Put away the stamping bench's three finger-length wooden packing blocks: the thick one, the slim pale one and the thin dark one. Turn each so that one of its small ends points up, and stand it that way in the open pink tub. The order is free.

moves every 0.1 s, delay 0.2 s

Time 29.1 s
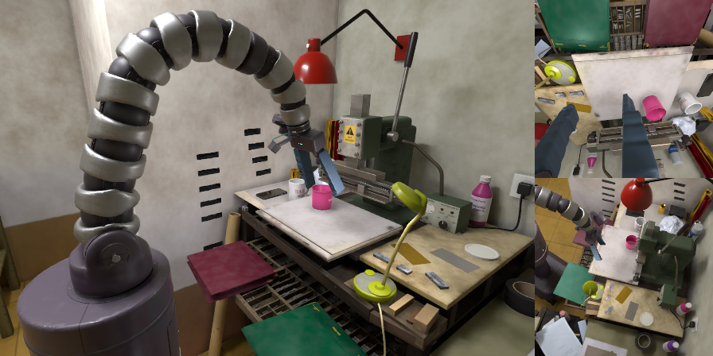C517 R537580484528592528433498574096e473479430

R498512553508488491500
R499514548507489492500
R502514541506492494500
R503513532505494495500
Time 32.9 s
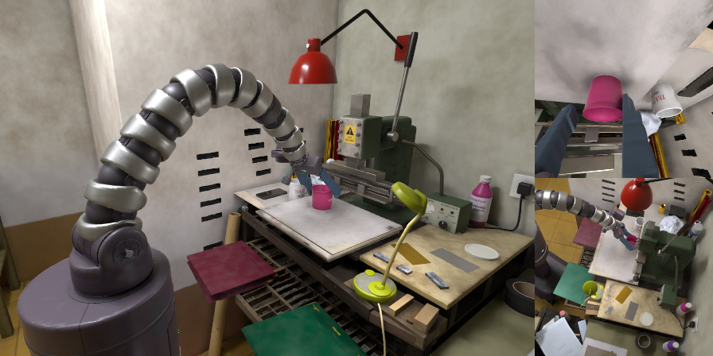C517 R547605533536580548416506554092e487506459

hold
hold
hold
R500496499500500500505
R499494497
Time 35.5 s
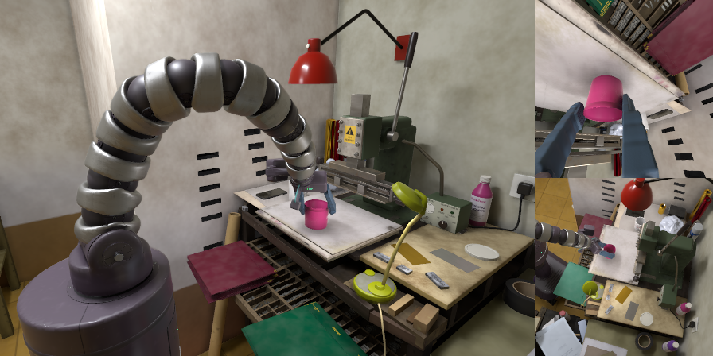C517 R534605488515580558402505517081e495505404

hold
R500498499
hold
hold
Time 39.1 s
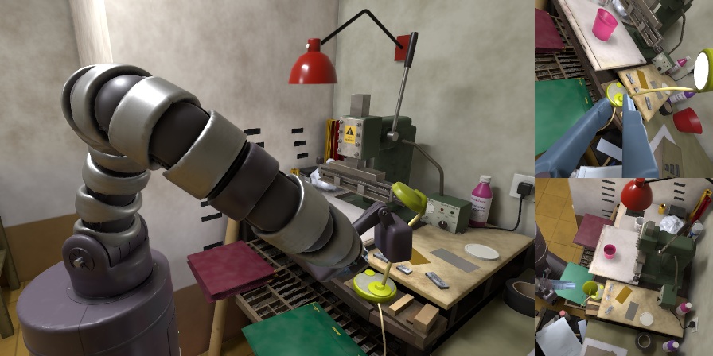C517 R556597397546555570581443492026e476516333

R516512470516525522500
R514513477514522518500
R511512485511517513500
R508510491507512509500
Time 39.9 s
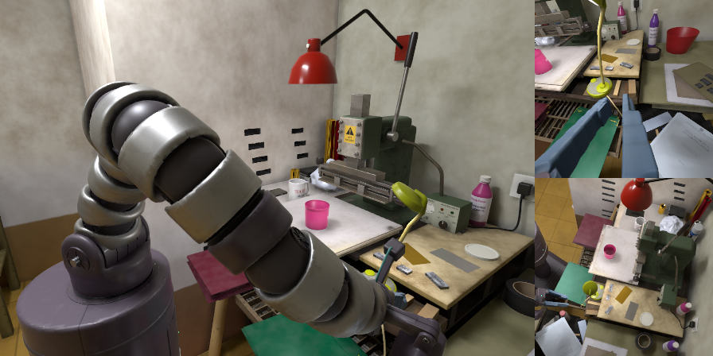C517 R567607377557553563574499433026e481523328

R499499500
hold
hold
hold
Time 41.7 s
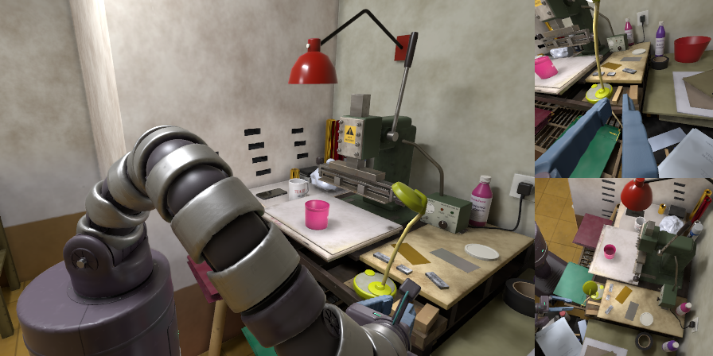C517 R575618381554532577581502442026e495547328

R514517508510496492500e529550506
R514518509509496493500e528550505
R513516509507497495500
R511513509506498496500e517536505
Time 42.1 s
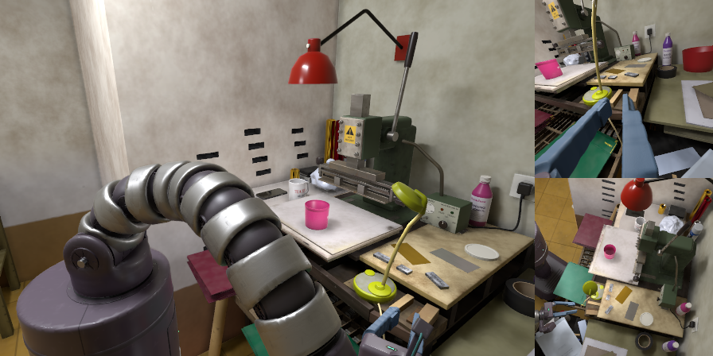C517 R581626384549516585586501450026e508568330

R508509508e509525505
R505505504
R503501504
hold
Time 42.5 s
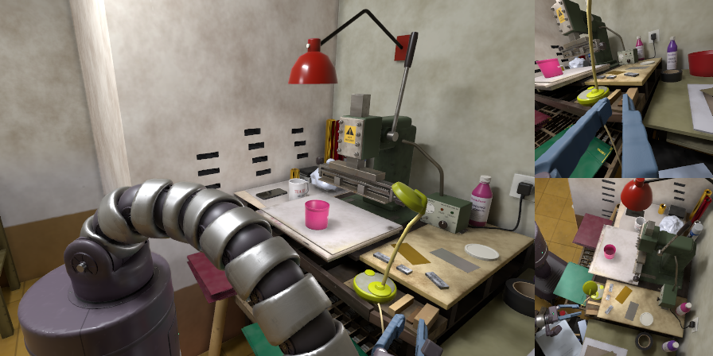C517 R585631387548509587588500452026e513579332

R500500501500500500500
hold
hold
hold
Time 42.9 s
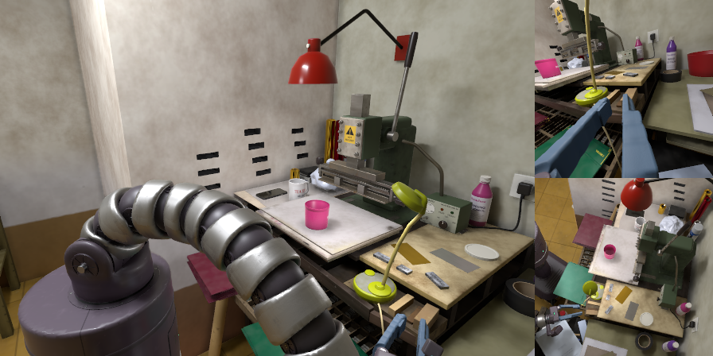C517 R586631388548509587588500452026e513579333

hold
R499499501
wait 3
R499499502
R499501505
R499504510
R500505513
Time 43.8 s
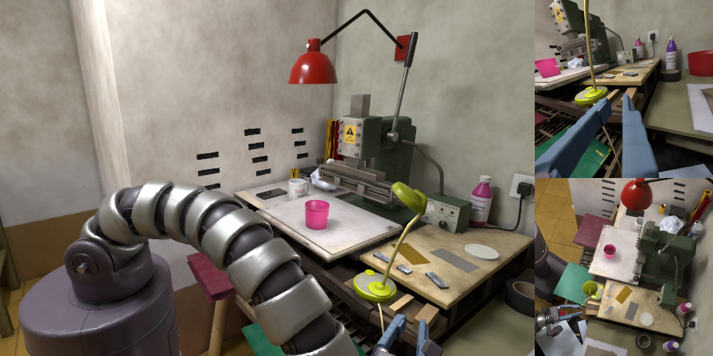C517 R586632388548509587588500452026e514580333

R500505515
R501505515500499499500
R503504514
R506502511
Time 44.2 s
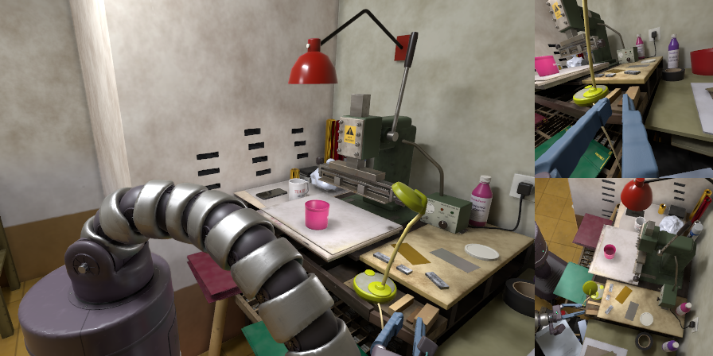C517 R586635394548509587588500452026e516582337

R508499510
R508499509
R507499507
R506501507
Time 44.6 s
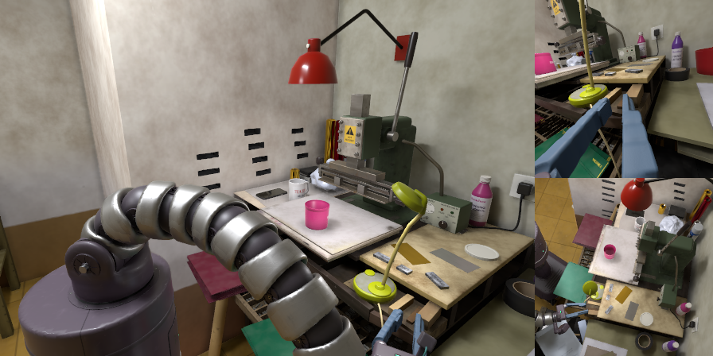C517 R590636398547509588588500453026e518584341

R506502508
R506502508
R506502508500502499500
R506502509500502499482
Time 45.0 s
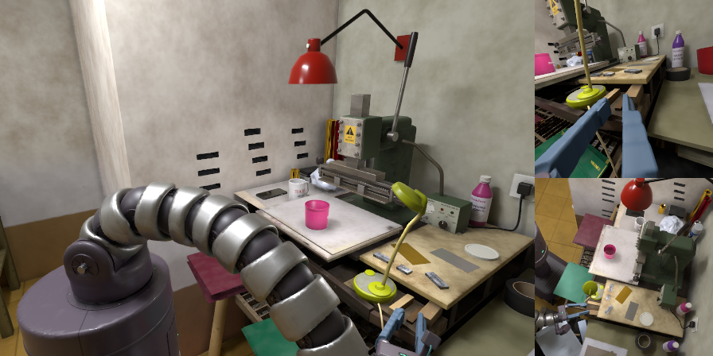C517 R590637398546509589589501454028e519585341

hold
hold
hold
R512502502
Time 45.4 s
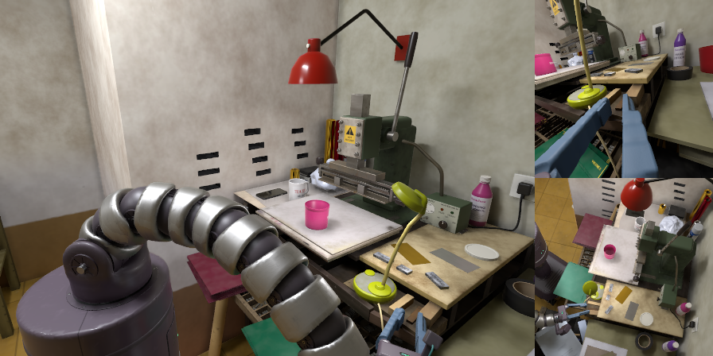C517 R589637400544509589590502456022e519585341

R508503504
hold
hold
R503502504500502498515
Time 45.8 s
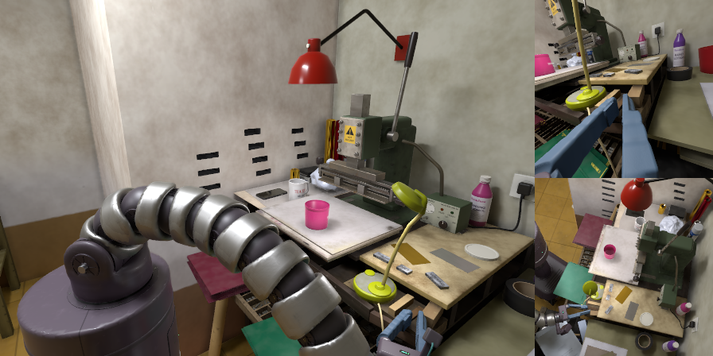C517 R591636400546509588589502454012e520585342

R502501503
R500499503
R496498504499499499500
R494496502
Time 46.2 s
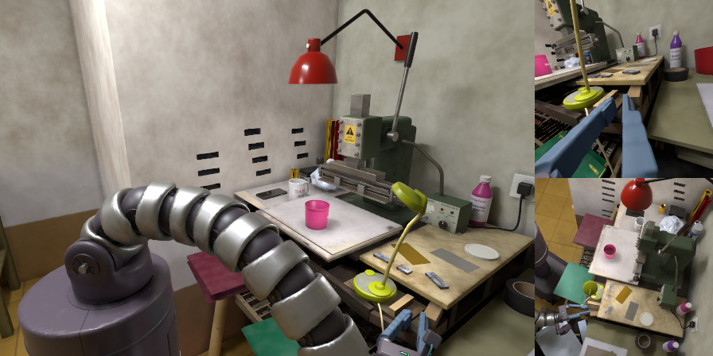C517 R592636398548508587588501452024e519585341

R494494499
R496492496
R497494496
R497496497
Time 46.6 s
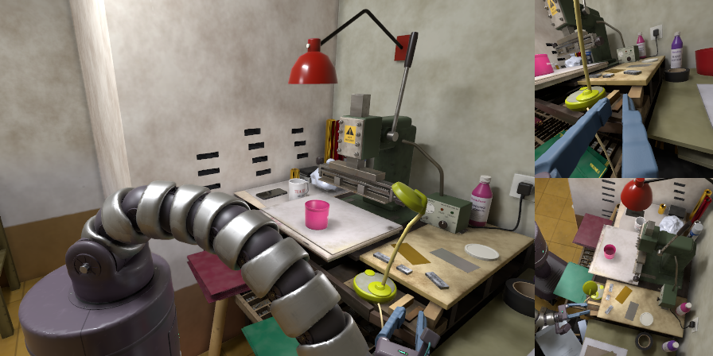C517 R590635399547509588588500452027e518582340

R497497498
hold
R499498500
hold
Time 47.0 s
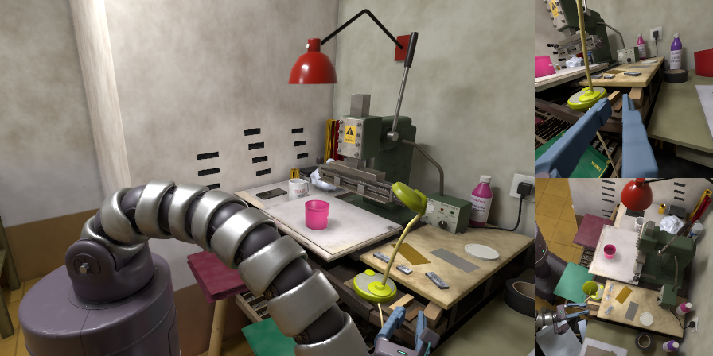C517 R590634397547509588588500452027e517582339

hold
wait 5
R497499500500503500500
R494499500500506500500
R490500501500510500500
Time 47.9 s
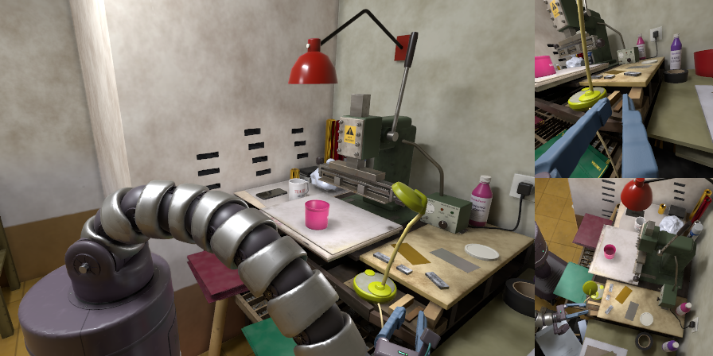C517 R589634397549509587587500451027e517581339

R489502503500512500500
R493500505500510500500
R500501506499506501500
R506500507
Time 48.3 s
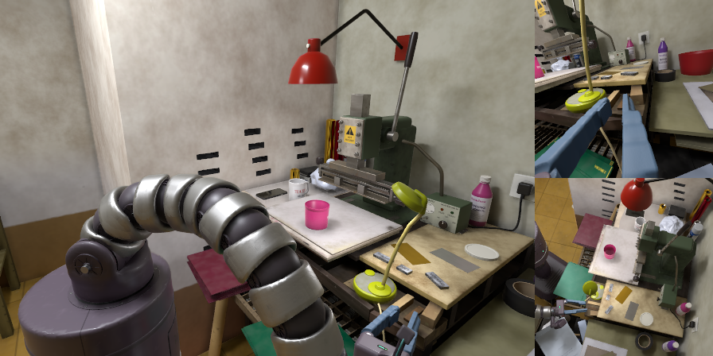C517 R586635398563508577578500437027e509577339

R508500508
R509501508500500500500
R507501506
R504501504
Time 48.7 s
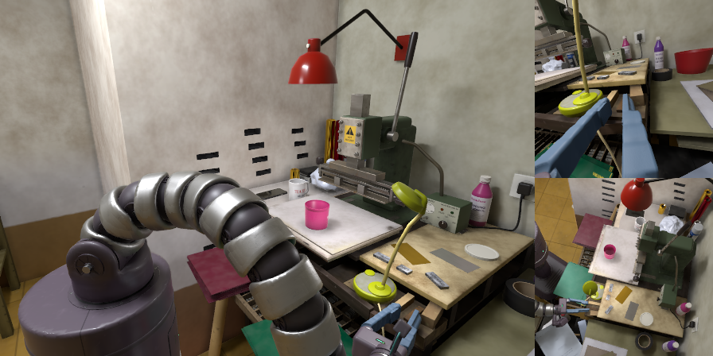C517 R590636401564509576577500436027e512578343

R502501502
R502501502
R502501502499500500484
hold
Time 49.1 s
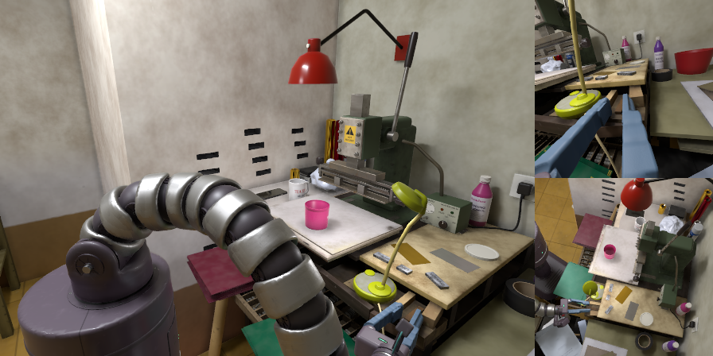C517 R590636401564508576577500436027e512578344

hold
hold
R502501501
hold
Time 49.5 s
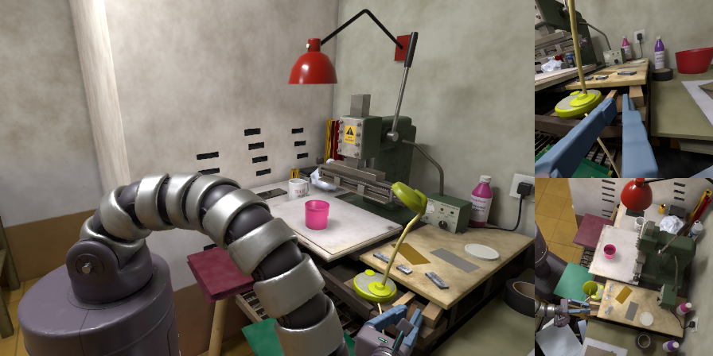C517 R590636401564508576577501436015e512578344

R502501502499500500494
R502501502499500500504
hold
hold
R502501501
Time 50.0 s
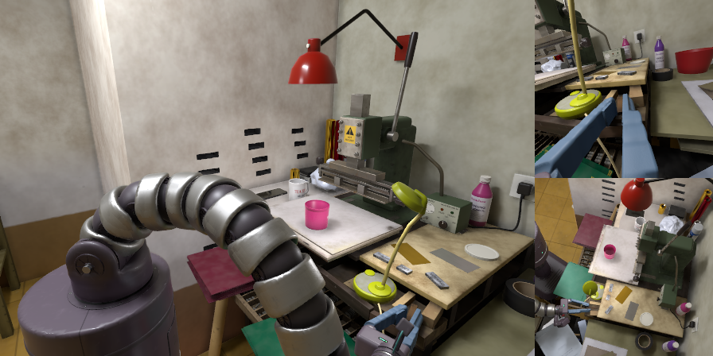C517 R591636401564508576577500436015e512578344

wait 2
R500497501
R498493499
R493483497498500499500
R488475495496500498500
R480469495491498497500
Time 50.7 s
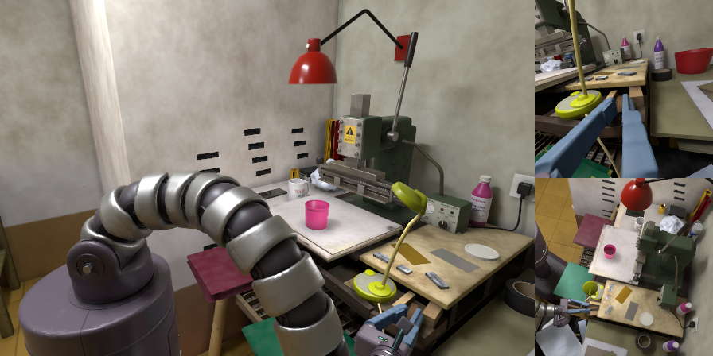C517 R590634400565509576576499435015e510575342

R475467497486496496500
R470468500483495496500e474444480
R468470505480494495500
R466472508478493495500
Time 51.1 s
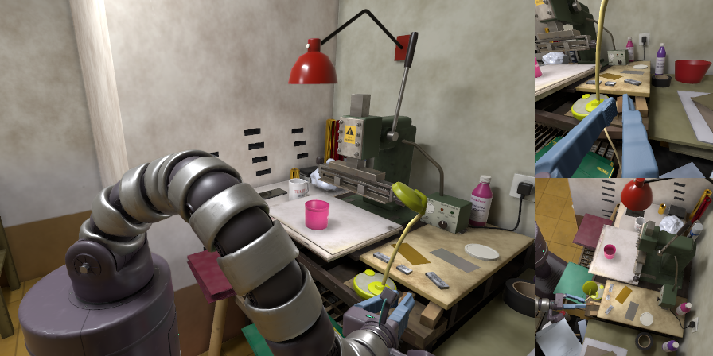C517 R580621399564520574577484438015e499555334

R467471515478491495500
R467471522477490495500
R466471530476488494500
R466470537474486494500
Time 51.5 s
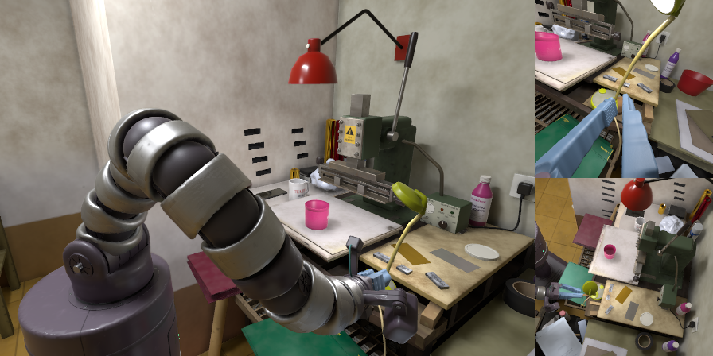C517 R566609406559539571580460456015e486532336

R470472542474484494500
R473473546475483495500
R477474549475482495500
R481475551476481496500e493447590
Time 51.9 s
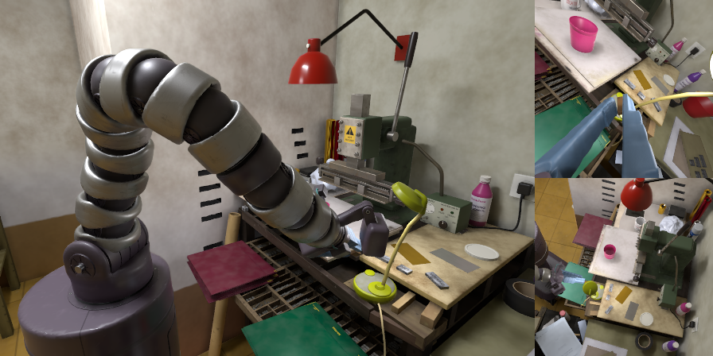C517 R554596424548561563582443493015e480503360

R485477552477480497500e492461585
R488477553478480497500e491472578
R490478553479480498500e493481572
R492481552480480499500e498490568
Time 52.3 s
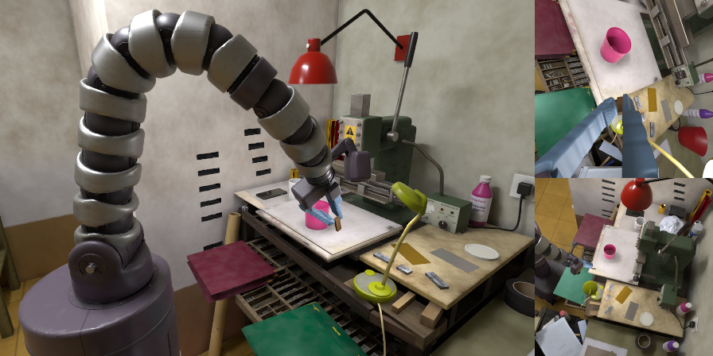C517 R548586448533581548575447539015e477484401

R494484550481480500500e504498562
R496488544484482502500e511505549
R497492539485484503500e519509540
R499495536487486503500e522513535
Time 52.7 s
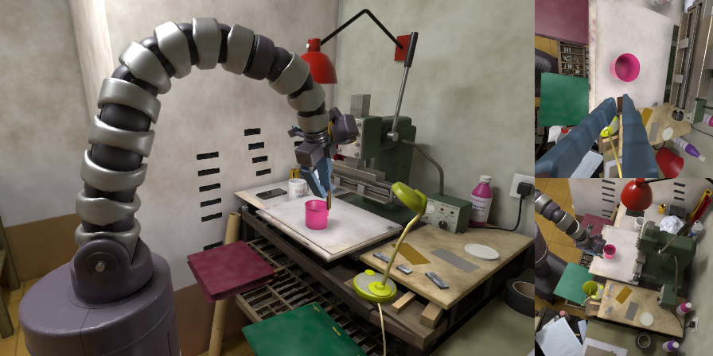C517 R545579471521594527559466573015e478482430

R501498531488487503500e524517534
R502500524490490503500
R503502518492493502500
R502502510495495501500
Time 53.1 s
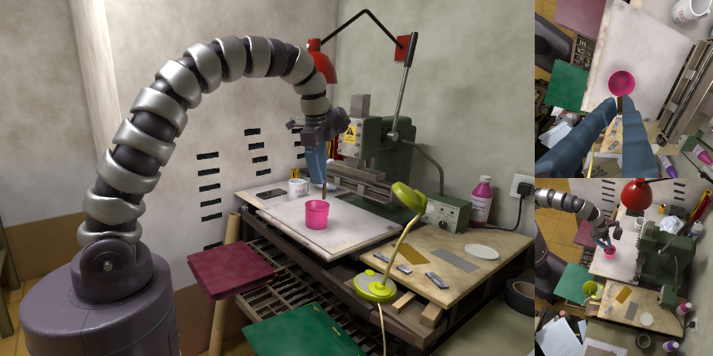C517 R545578486513599510544485588015e487488445

R501502504498497501500
R501500501499499501500
R500499499
hold
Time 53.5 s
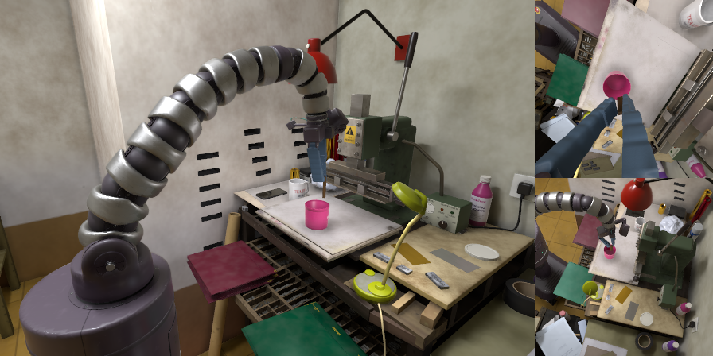C517 R546579489511599505540491591015e490493451

hold
R500499499
hold
hold
hold
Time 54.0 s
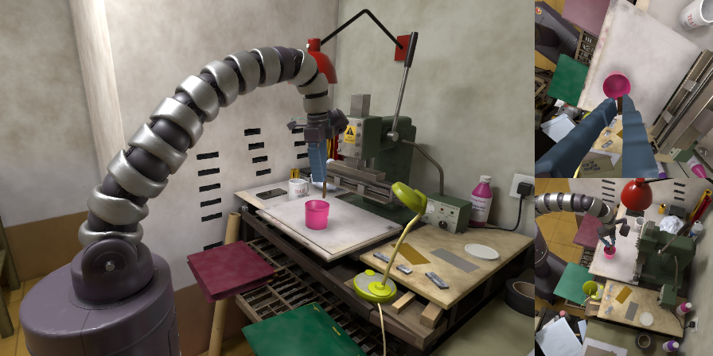C517 R546579489511599505540491591015e490493451

hold
hold
R499498498
R499498497
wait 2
R499501499
R499504500500499501500
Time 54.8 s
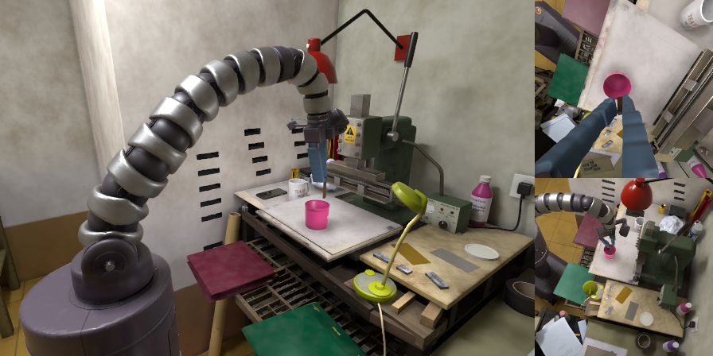C517 R546579489511599505540491591015e490493451

R499508501
R499513501499500501500
R498517501499500501500
R499521500
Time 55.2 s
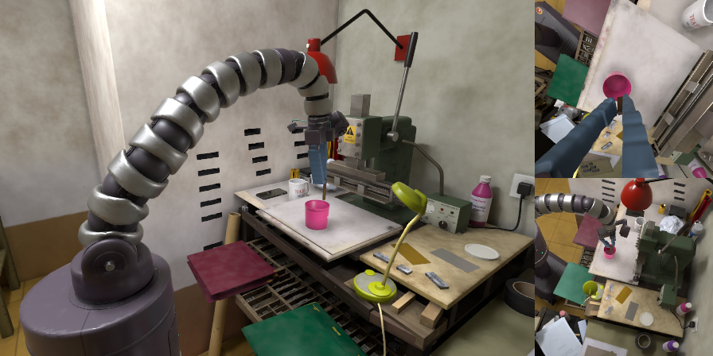C517 R546582490510599505539492592015e492495452

R499524499
R500525499
R499523499
R499522499
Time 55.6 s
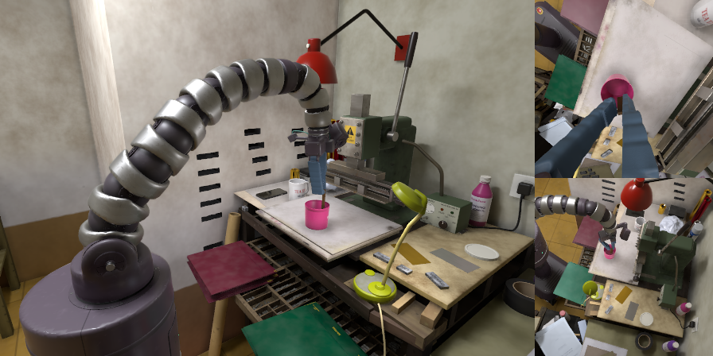C517 R546593490509600504539493592015e493500453

R500516499
R499512499
R499509499
R499506499
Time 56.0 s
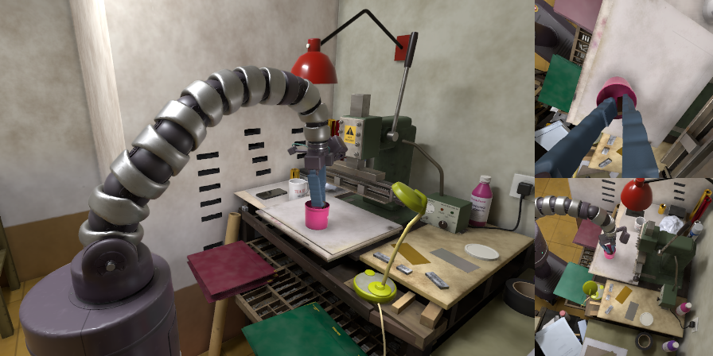C517 R546602490509600504539493592015e494503455

R499503498
R499504498
hold
hold
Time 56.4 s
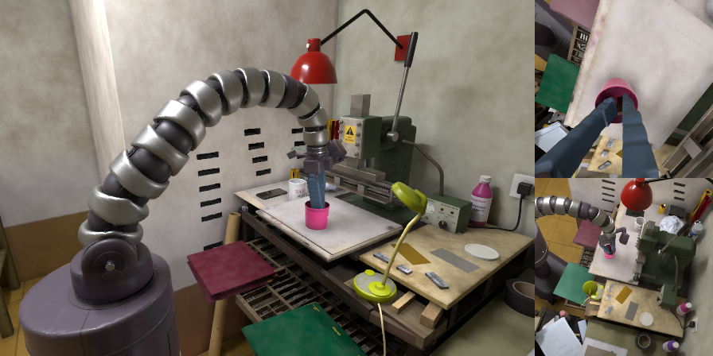C517 R546604490510599504539493592015e494503455

R499502499501500501510e503498500
R499500499501500501504e503497500
R499499498
hold
R499496499
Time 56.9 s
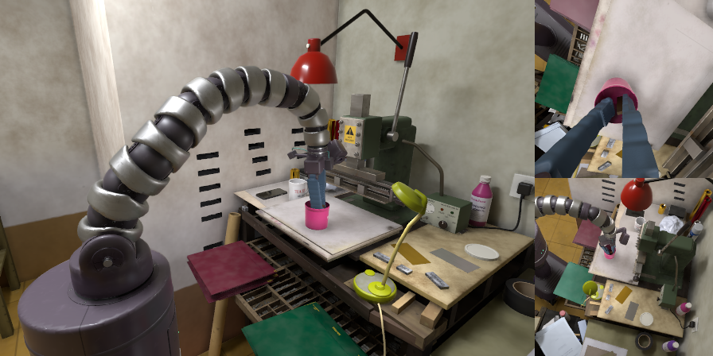C517 R546605490509600504539493592019e494503455

hold
hold
hold
R499496499
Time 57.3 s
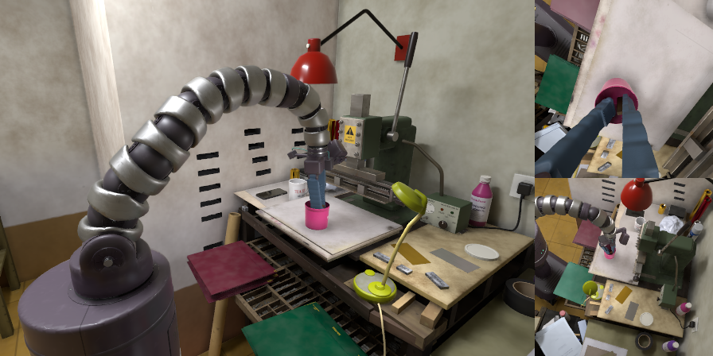C517 R546604490509600504539492592019e494502455

R499493499
R499487499
R500480499
R499472499
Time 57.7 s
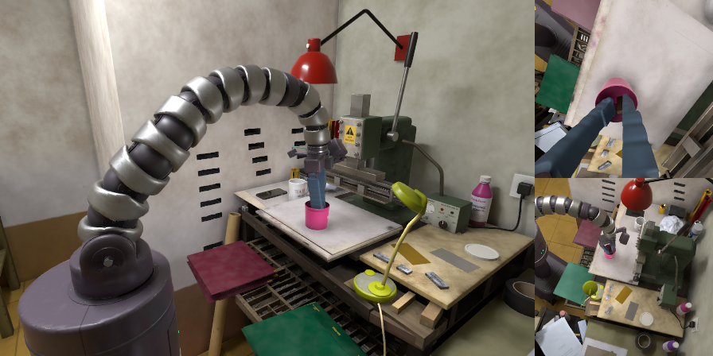C517 R546602490509599505539492592019e494501455

R498467497502501500500
R493466489506504501500
R489469480511507502508
R486477471515510502500
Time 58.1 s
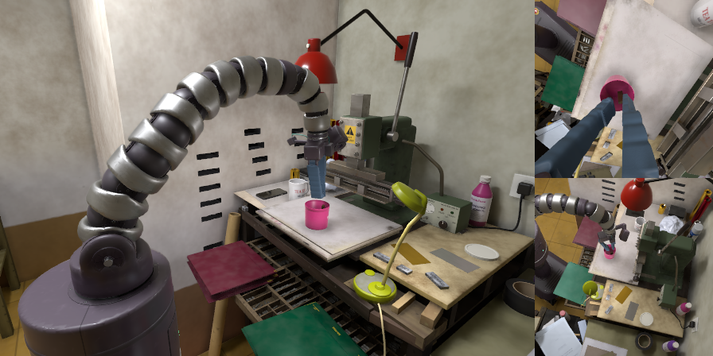C517 R545589489509599508542489590019e491493450

R488487467517512502500
R489493463517514503500
R491498456519517504500
R494502451520519505500
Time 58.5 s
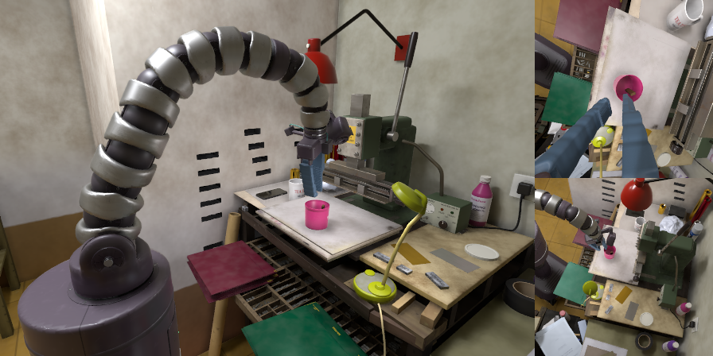C517 R539583474510594532558468575027e484482425

R498507447521522505500
R503511446520523506500
R508516446519524506500
R513519448518524507500
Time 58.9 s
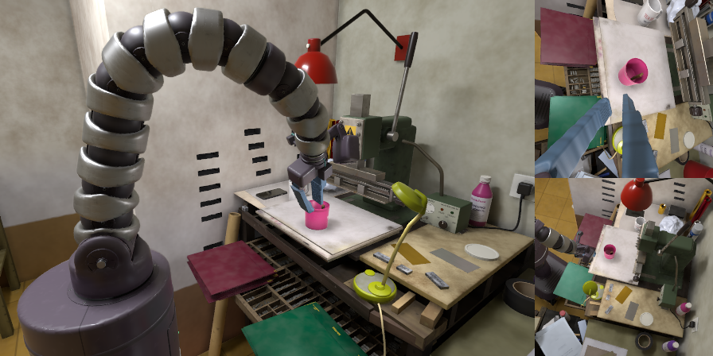C517 R538586452519580557579453540027e482487385

R518522451517523507500
R523525453517524508500
R526528455517524508500
R529529456517523508500
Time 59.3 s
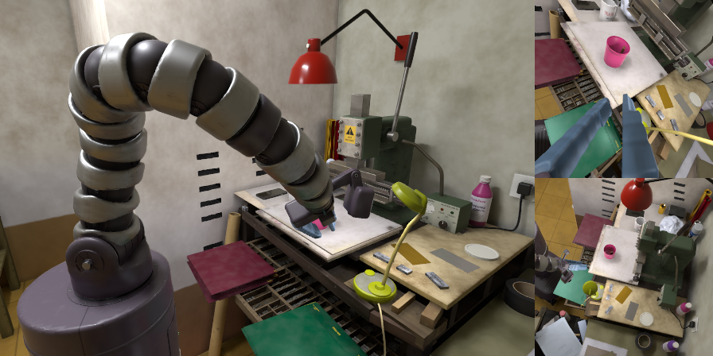C517 R546597430535564569590456495027e479508352

R531530459517522508500
R533530462516521508500
R533531467515520508500e508540486
R532530473514518507500e520529495
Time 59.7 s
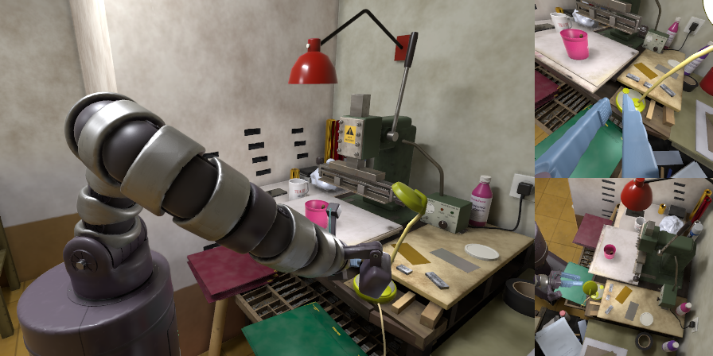C517 R559611410552549570585474455027e477535335

R532523479513514506500e525524502
R528519487510512504500e521522505
R520519493508510503500e516519505
R514511498505507502500
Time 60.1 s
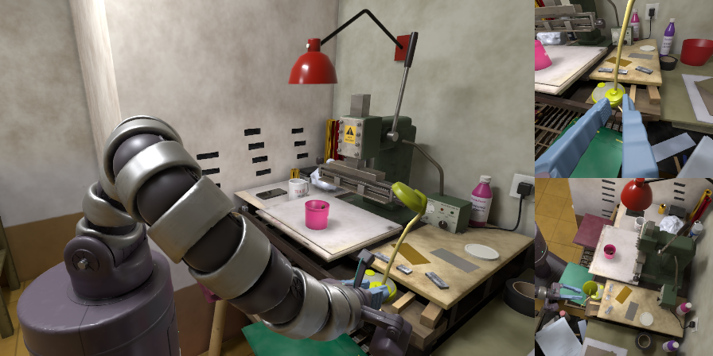C517 R572624400563540566574494433027e485548334

R509507500503504502500
R504502502502502501500e507504504
R502499502e506499502
Re504498501
